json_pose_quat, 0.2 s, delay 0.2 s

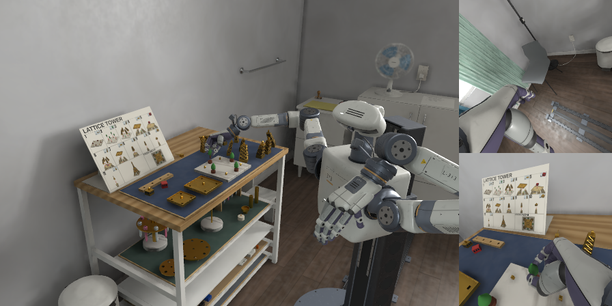R 388 -655 78, 54 46 -70, 65 -76 0, 7, tips 15 32 123, 15 63 125, 7 45 62, -10 43 56, -22 42 51. L 405 363 299, 0 0 -100, -100 0 0, 96, tips 15 12 123, 21 -106 124, 4 -106 125, -13 -107 122, -28 -104 102. Base. Camera 914 955 806, -33 -86 -40, -93 36 1
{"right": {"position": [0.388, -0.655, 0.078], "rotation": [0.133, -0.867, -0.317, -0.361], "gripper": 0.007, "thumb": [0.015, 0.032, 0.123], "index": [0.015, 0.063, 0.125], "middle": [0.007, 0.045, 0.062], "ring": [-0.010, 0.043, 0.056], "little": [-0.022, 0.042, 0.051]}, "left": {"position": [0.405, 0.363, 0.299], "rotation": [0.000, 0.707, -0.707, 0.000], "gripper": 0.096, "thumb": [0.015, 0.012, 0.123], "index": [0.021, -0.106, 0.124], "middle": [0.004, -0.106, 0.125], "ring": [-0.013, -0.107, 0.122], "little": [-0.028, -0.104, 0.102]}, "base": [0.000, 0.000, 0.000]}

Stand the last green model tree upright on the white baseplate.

{"right": {"position": [0.389, -0.654, 0.060], "gripper": 0.000, "thumb": [0.016, 0.046, 0.119], "index": [0.018, 0.049, 0.120], "little": [-0.021, 0.042, 0.051]}}
